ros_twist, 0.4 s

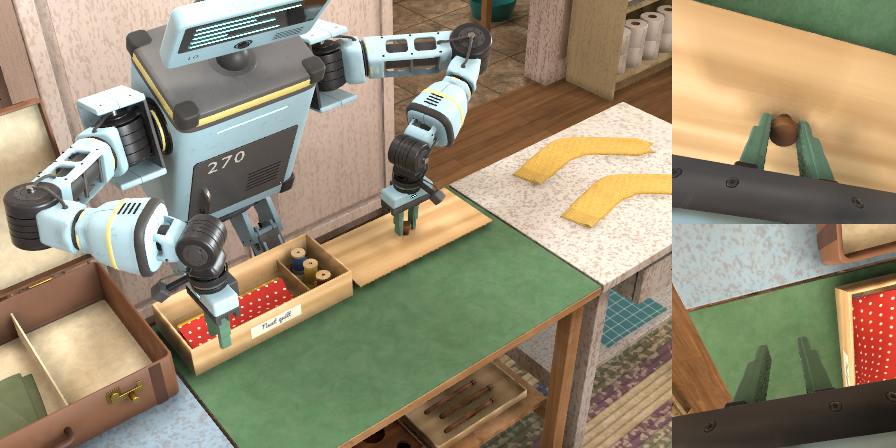R 525 -303 982, 1 0 -100, -100 0 -1, 30. L 327 273 833, -8 1 -100, -1 -100 -1, 27. Base. Camera 1589 -725 2047, -68 43 -60, 57 82 -5

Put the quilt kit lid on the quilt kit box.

right_twist: {linear: {x: 0.000, y: 0.000, z: 0.000}, angular: {x: 0.00, y: 0.00, z: 0.00}}
right_gripper: {position: 0.030}
left_twist: {linear: {x: 0.001, y: -0.057, z: 0.179}, angular: {x: 0.00, y: 0.00, z: 0.00}}
left_gripper: {position: 0.018}
cmd_vel: {linear: {x: 0.000, y: 0.000}, angular: {z: 0.000}}
